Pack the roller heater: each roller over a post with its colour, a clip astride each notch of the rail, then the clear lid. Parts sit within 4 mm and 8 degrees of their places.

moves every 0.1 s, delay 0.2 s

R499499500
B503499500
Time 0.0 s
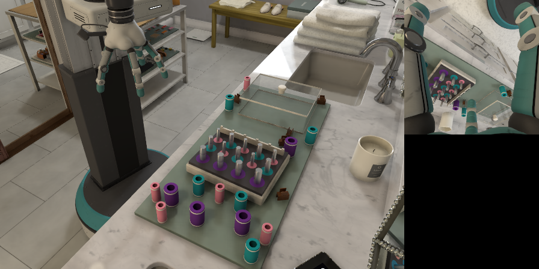C538 R453601442500600500573500569158t500410647i585472647m553573647r447573647l415472647e428466509

B512497500
B523494500
B532491500
B539488500
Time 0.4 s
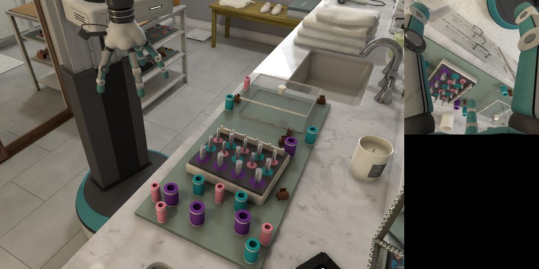C538 R455601438500600500573500569158t500410647i585472647m553573647r447573647l415472647e430466504

B544487501
B545487501
B542488500
B536490500
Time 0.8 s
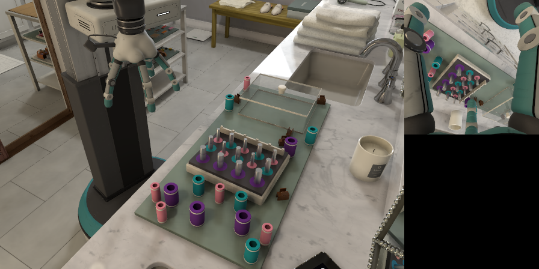C538 R463601422500600500573500569158t500410647i585472647m553573647r447573647l415472647e437466491

B528492500
B517495500
B507498500
hold
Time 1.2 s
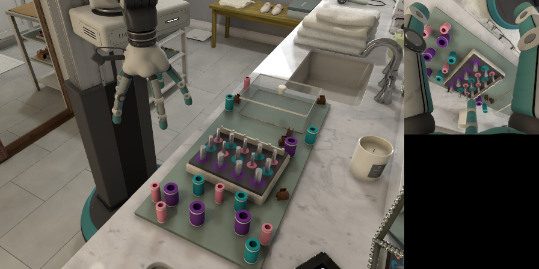C538 R471601408500600500573500569158t500410647i585472647m553573647r447573647l415472647e445466477

hold
hold
hold
hold
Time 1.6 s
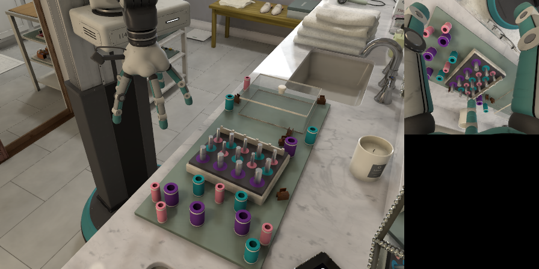C538 R471601409500600500573500569158t500410647i585472647m553573647r447573647l415472647e445466475

R499500501
hold
hold
hold
R499502500
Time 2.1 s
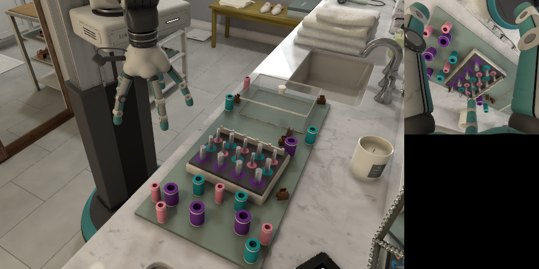C538 R471601408500600500573500569158t500410647i585472647m553573647r447573647l415472647e446466475

R499508500e500509500
R499516500e500518501
R499522501e500522500
R499525501e501522497
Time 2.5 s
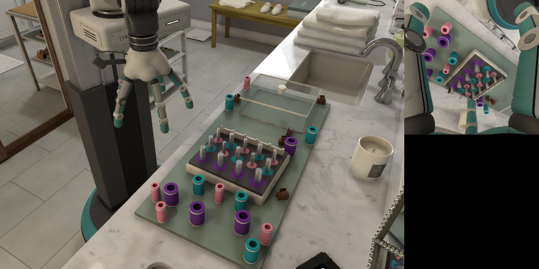C538 R471604408500600500573500569158t500410647i585472647m553573647r447573647l415472647e446467474

R499523501e501521497
R499519500e500520500
R499516500e499519502
R499511501e498517505
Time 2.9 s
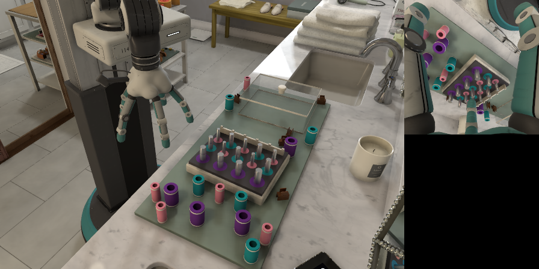C538 R471616408500600500573500569158t500410647i585472647m553573647r447573647l415472647e446479473

hold
hold
hold
hold
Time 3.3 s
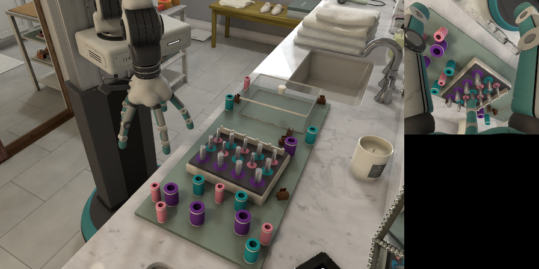C538 R471619408500600500573500569158t500410647i585472647m553573647r447573647l415472647e445483475

hold
Ri501500500l499500500
Ri507498497l493498497
Ri514496493l486496493
Ri523493485l477493485
Ri519494487l481494487
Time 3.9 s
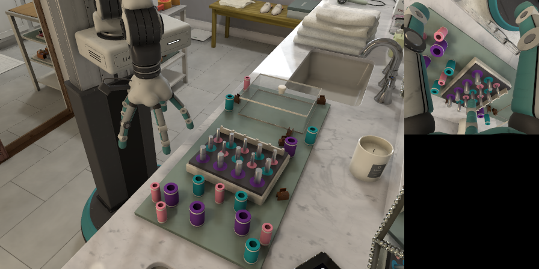C538 R471619408500600500573500569158t500410647i587472646m553573647r447573647l413472646e445483475

Ri513495490l487495490
Ri508497494l492497494
hold
hold
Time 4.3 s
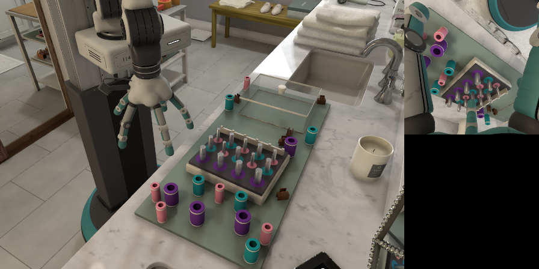C538 R471619408500600500573500569158t500410647i609465633m553573647r447573647l391465633e445483475

R501503496t500503500m498498500r502498500
R503507492500501500500t500506500m496495500r504495500
R504508491t500509500m495493500r505493500
R504508491500501500500t500510500m494492500r506492500
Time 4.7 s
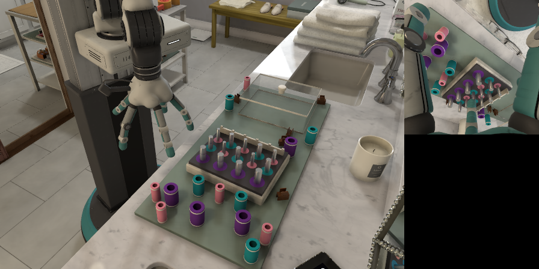C538 R471620407500600500573500568158t500412647i612464630m552571647r448571647l388464630e446484474

R503508492t500510500m494491500r506491500
R503507492500501500500t500507500m494491500r506491500
R504508490t500505500m494491500r506491500
R504510489499502499500t500505500m494491500r506491500
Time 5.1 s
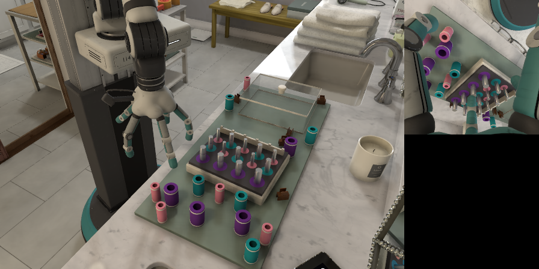C538 R474624402499600501574500567133t500425647i611464630m544560647r456560647l389464630e449487467

R504510489t500506500m494491500r506491500
R504510490500501500500t500507500m493491500r507491500
R505510489500501500500t500508500m493491500r507491500
R505510489500502500500t500508500m493491500r507491500
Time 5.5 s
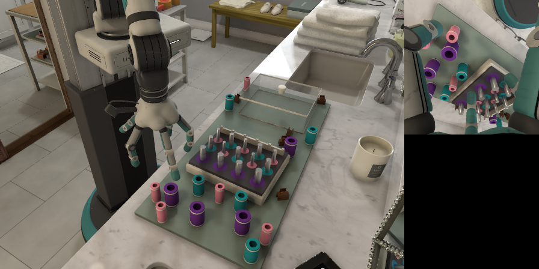C538 R475628398500600500575500566114t500431647i611464630m537551647r463551647l389464630e450489462

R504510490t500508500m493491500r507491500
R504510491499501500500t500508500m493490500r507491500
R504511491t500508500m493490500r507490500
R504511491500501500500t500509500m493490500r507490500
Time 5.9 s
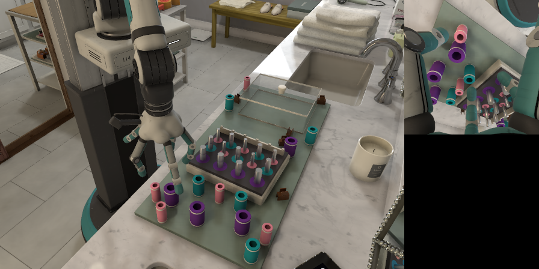C538 R478633393500600501577500564091t500440647i611464630m529541647r471541647l389464630e453493456

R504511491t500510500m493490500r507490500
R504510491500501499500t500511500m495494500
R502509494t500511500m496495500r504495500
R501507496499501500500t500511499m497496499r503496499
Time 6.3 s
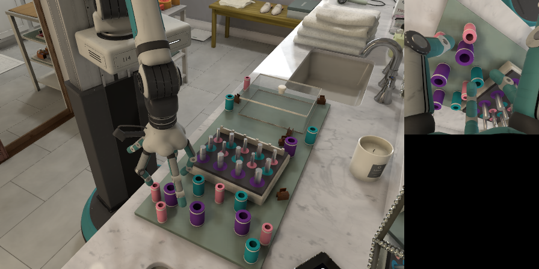C538 R480639388500600501578500563062t500453647i611464630m521528647r479529647l389464630e456499449

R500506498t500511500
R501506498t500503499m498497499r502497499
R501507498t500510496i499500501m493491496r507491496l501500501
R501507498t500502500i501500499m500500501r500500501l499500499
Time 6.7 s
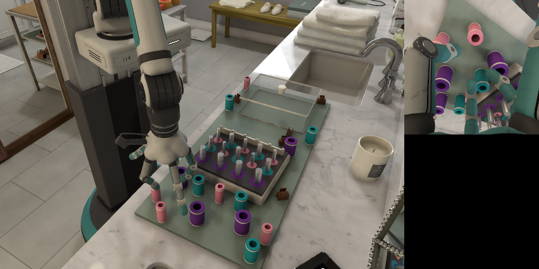C538 R481642387500600500578500562049t500465647i611464630m518525646r482525646l389464630e457500447

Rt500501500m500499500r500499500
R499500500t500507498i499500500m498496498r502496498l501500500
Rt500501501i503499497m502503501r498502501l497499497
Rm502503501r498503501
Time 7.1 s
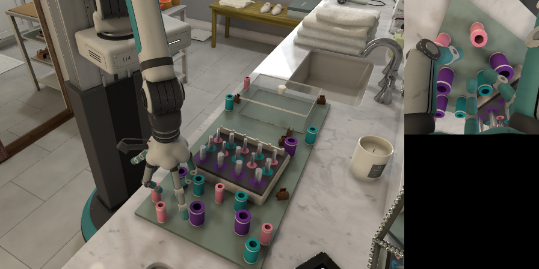C538 R481644386500600500578500562040t500469645i610464632m516521646r484521646l390464632e458502445

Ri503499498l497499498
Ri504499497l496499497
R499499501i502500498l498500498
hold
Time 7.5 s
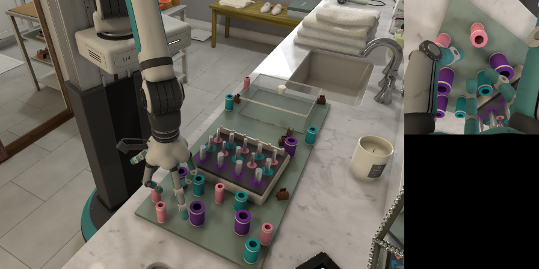C538 R481644386500600500578500562044t500470647i612463630m518524646r482524646l388463630e458502445

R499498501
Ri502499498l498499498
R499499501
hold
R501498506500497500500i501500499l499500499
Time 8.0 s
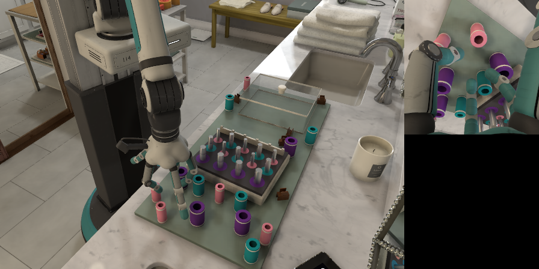C538 R481644386500600500578500562044t500469647i611464631m518524646r482524646l389464631e457502446

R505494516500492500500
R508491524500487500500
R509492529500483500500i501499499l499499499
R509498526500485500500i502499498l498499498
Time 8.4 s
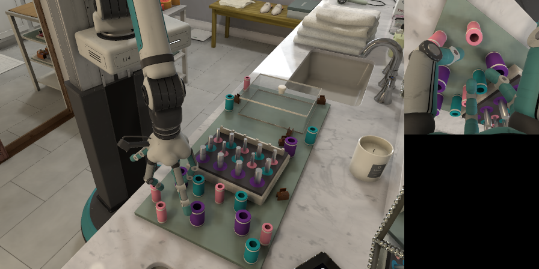C538 R483643390500600500573500568044t500469647i612464630m518524646r482524646l388464630e458499450

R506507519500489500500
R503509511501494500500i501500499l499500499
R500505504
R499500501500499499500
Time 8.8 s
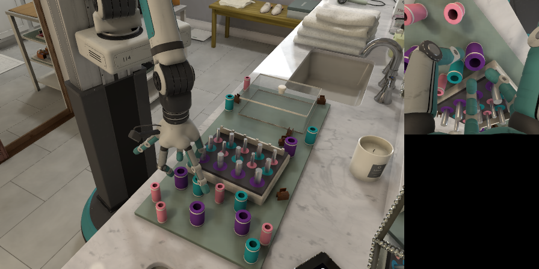C538 R486644400499600500558501582044t500469647i613463629m518524646r482524646l387463629e460498452

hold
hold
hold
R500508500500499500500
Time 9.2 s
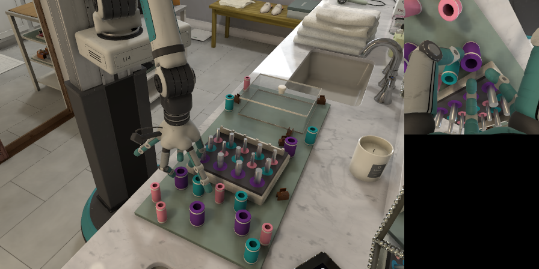C538 R486644401500600500556500583044t500469647i613464629m518524646r482524646l387464629e460498452

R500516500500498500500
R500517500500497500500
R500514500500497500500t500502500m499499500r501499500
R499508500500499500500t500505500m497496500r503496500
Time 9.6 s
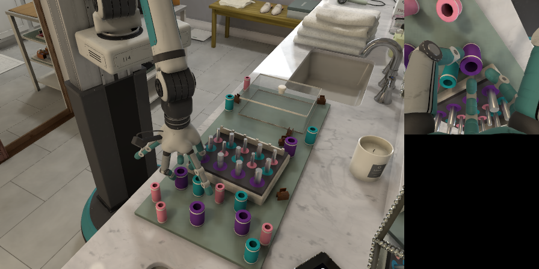C538 R487649401500600500555500584044t500469647i613464629m518524646r482524646l387464629e462501449

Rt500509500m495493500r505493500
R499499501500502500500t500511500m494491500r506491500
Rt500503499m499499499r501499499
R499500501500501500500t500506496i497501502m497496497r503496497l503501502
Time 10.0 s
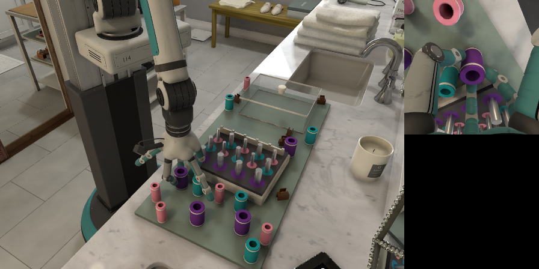C538 R487652400500600500553500585037t500474647i613464629m515521647r484521647l387464629e463502448

R499500501500502500500t500512493i494502505m494492494r506491494l506502505
Rt500515491i494502505m492489493r508488493l506502505
R499496500499501500500t500514492i494502505l506502505
R500481502t500514493i494502505m492489494r508488493l506502505
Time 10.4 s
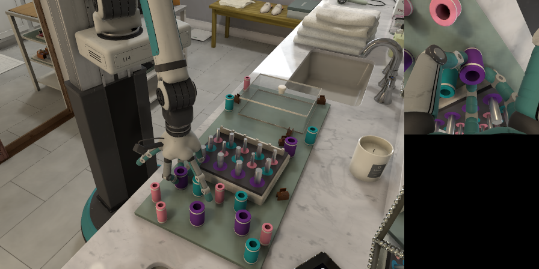C538 R487652400500600500556500583031t500478646i609465632m514519646r486519646l391465632e463502448

R503464505i494502505l506502505
R509456512i494502504l506502504
R515456520i494502504m492490494l506502504
R523463527501500500500i493502504l507502504
